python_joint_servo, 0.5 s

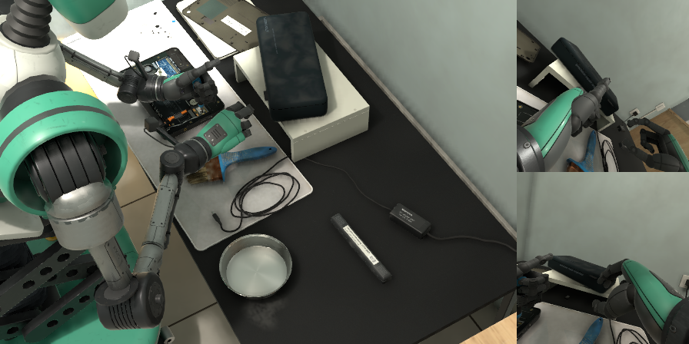R joints 29 23 -55 105 111 36 -69, 534 52 146, 57 48 -67, 79 -7 61, 32, tips 15 23 125, 24 70 125, 6 70 125, -10 40 66, -21 39 59. L joints 29 48 -47 85 31 41 96, 532 149 130, 27 -96 4, -96 -27 -1, 0, tips 67 -94 80, 23 -42 60, 5 -41 60, -12 -35 48, -29 -44 57. Torso joints 6. Camera 126 -988 1412, 24 56 -79, 88 -47 -6
right.servo_j([0.508, 0.408, -0.963, 1.837, 1.937, 0.631, -1.209])
right.gripper.move(0.032)
right.move_thumb(0.015, 0.023, 0.125)
right.move_index(0.024, 0.070, 0.125)
right.move_middle(0.006, 0.070, 0.125)
right.move_ring(-0.010, 0.040, 0.066)
right.move_little(-0.021, 0.039, 0.059)
left.servo_j([0.503, 0.837, -0.824, 1.482, 0.546, 0.716, 1.675])
left.gripper.move(0.000)
left.move_thumb(0.067, -0.094, 0.080)
left.move_index(0.023, -0.042, 0.060)
left.move_middle(0.005, -0.041, 0.060)
left.move_ring(-0.012, -0.035, 0.048)
left.move_little(-0.029, -0.044, 0.057)
torso.move(0.006)

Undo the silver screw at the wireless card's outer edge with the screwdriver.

right.servo_j([0.509, 0.407, -0.963, 1.835, 1.938, 0.630, -1.209])
right.move_thumb(0.015, 0.023, 0.124)
right.move_index(0.024, 0.069, 0.125)
left.servo_j([0.804, 0.887, -1.116, 1.272, 0.212, 0.987, 2.081])
left.move_thumb(0.065, -0.096, 0.079)
left.move_index(0.023, -0.045, 0.056)
left.move_middle(0.005, -0.044, 0.056)
left.move_ring(-0.012, -0.038, 0.047)
left.move_little(-0.029, -0.045, 0.057)
